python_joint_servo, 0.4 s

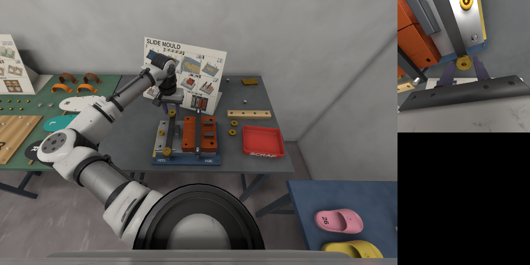R joints -64 84 85 102 -85 -96 -31, 734 119 84, 0 1 -100, 12 99 1, 43. Torso joints 648. Base. Head 0 54. Camera 243 0 609, 58 0 -81, 0 -100 0
arm.servo_j([-1.123, 1.465, 1.487, 1.786, -1.476, -1.675, -0.534])
arm.gripper.move(0.043)
torso.move(0.648)
base.move(0.000, 0.000, 0.000)
head.move(0.001, 0.949)

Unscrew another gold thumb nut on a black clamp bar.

arm.servo_j([-1.126, 1.492, 1.505, 1.788, -1.498, -1.652, 0.402])
torso.move(0.646)
head.move(-0.001, 0.948)
